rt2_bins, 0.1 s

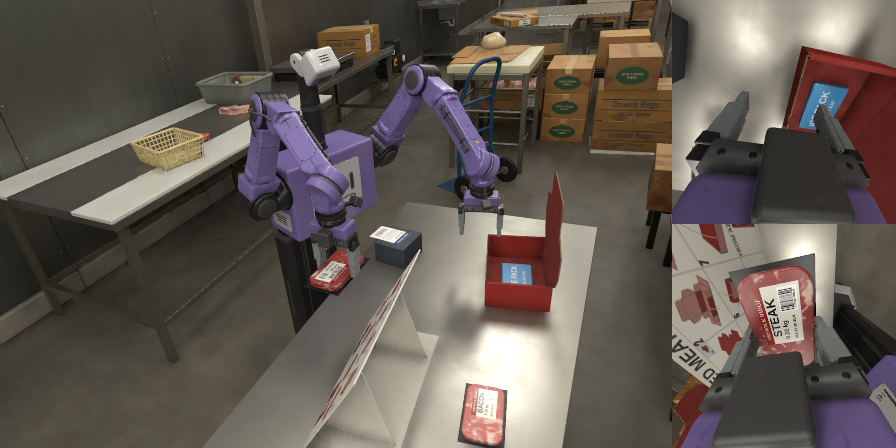R 480 -272 259, 0 0 -100, -93 -36 0, 80. L 501 235 133, 0 0 -100, 82 57 0, 94. Base. Camera 1238 -783 883, -72 49 -49, 62 78 -12

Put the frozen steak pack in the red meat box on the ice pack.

0 131 141 142 128 128 128 51 128 128 128 128 128 128 0 128 128 128
